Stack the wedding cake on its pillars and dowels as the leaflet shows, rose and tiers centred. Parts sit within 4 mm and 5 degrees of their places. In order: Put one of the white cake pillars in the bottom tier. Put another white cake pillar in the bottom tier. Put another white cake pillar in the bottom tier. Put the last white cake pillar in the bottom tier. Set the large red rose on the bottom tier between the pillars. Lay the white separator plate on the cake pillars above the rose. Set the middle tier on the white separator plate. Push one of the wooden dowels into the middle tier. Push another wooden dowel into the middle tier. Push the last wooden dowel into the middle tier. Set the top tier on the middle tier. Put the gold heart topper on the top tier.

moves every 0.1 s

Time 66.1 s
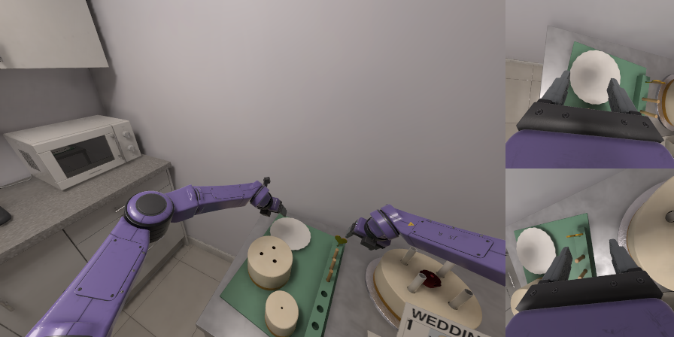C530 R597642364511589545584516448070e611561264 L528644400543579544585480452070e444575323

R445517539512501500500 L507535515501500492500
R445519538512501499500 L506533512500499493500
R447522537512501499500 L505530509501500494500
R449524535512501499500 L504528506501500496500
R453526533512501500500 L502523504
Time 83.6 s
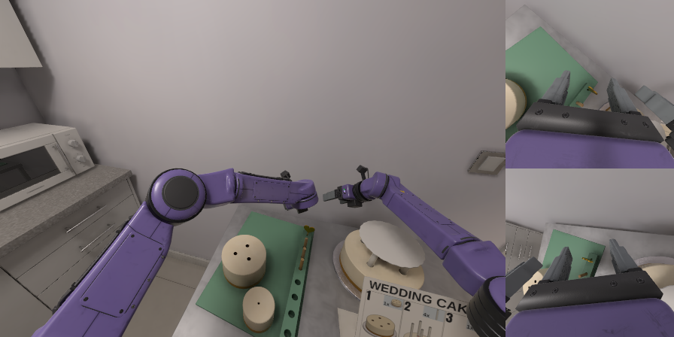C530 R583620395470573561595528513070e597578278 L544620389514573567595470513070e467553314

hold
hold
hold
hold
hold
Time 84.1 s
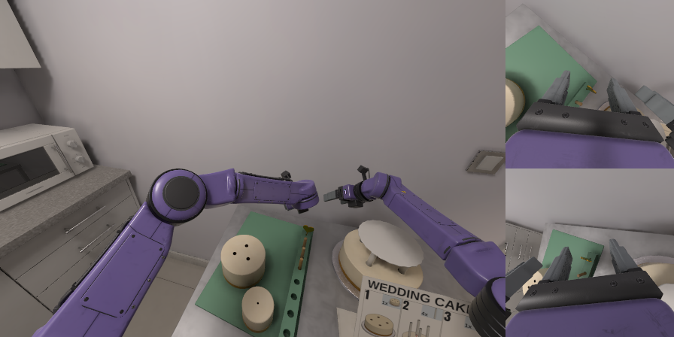C530 R584620395470573561595529513070e597578278 L544620389514573567595470513070e467553314

hold
R499500498500500500460 L498500499500501500460
R489502492499502500460 L487502497500503501460
R476505484499504499460 L473504495499507501460
R462509475498506499465 L457507491498511502470
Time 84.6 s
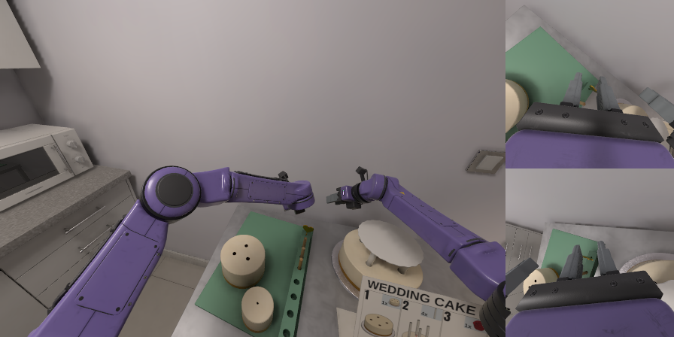C530 R580621393471574561595528511027e600576275 L540621388515573566595471510022e462551314

R453512468498507499500 L447508488498514502500
R447513464497508499500 L441511486497516502500
R446514463497509499500 L440512486497517502500
R446514464497509499500 L440514486497517502500
R446515464497509499500 L440516486497517502500
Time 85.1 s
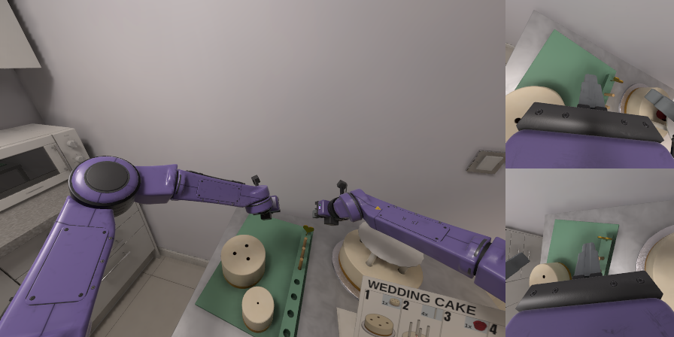C530 R559627378480576562596526498000e605566271 L516625383528576559596474488000e434548314

R447515464496509499500 L441518486497516502500e439507486
R447515464496509499500 L441519487497516502500
R447516464496509499500 L442521486497516503500
R448518464497509499500 L443522486498517503500
R449520465497508499500 L445524485498517503500
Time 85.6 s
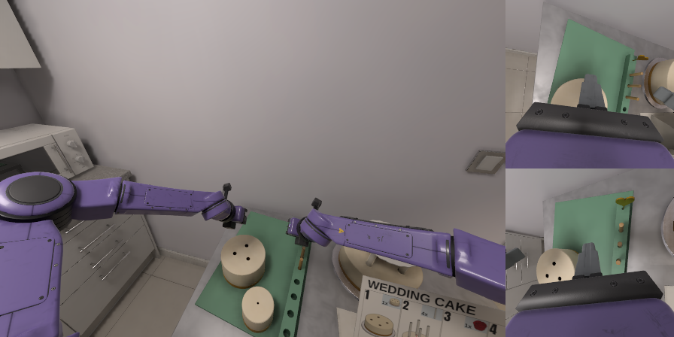C530 R536634362490579560596524484000e596558274 L491634376538579548591477466000e409553306

R452523467497508499500 L446525485498516502500
R456527470497508499500 L451528486497515502500
R462529474498507499500 L459529488497513502500
R474530482498505500500 L472529492498509502500
R486527490 L486526495
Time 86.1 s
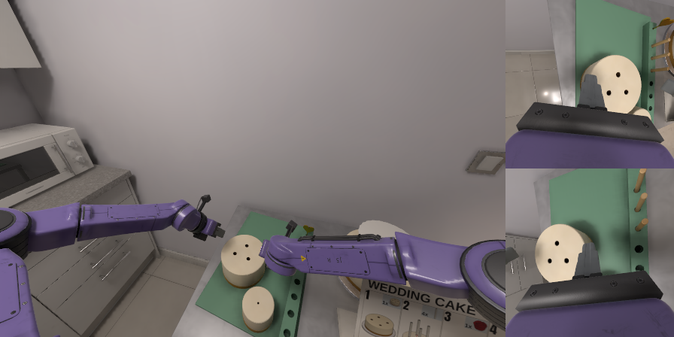C530 R518645350498582558594522473000e583560281 L471646371545582536583478448000e393564298

R495518496 L496518498
R499509499500500500500
hold
hold
hold
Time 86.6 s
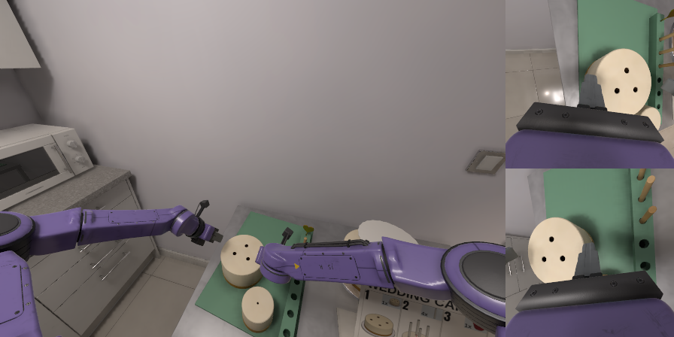C530 R516650349498582557593522472000e580563282 L469650370545582536582478447000e392566298

R500509500 L500510500
R500519501 L501520500
R499528501 L502528499
R498528502 L503527499
R496520502 L504520498
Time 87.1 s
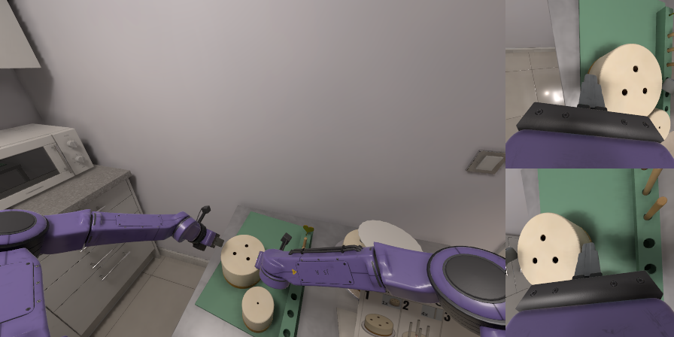C530 R516658349498582557593522472000e579568283 L470658370545582535582478447000e395567301

R495511502 L506510497
R494503502 L506503496
R494501502 L506500497
L504500498
R495499503 L505500498
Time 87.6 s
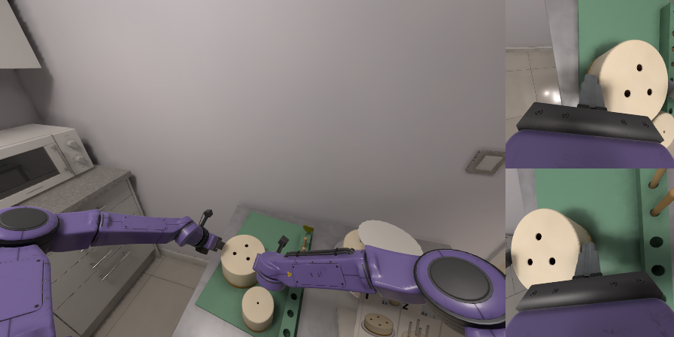C530 R514661350499582557593521471000e576570285 L471661370544582536583479448000e397567303

R494499503501499501500 L506500497500500499500
R493499503 L507500497
R494500503
hold
hold
hold
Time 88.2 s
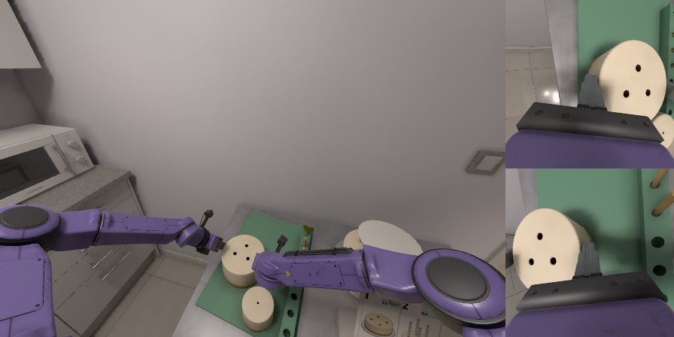C530 R513661350499582557594521472000e576571285 L472661369544582537583479449000e397566304

R495497502 L505497498
R495493502 L506493498
R495485503 L507485498
R497476503 L509476498
R503469503502499502500 L513470496
